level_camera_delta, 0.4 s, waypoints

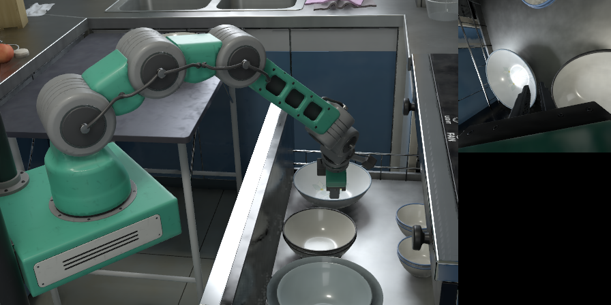R 209 886 1362, 5 87 49, -10 49 -86, 20. Camera 1011, -4 48 87, 100 7 0

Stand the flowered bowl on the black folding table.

R505573541500500500500
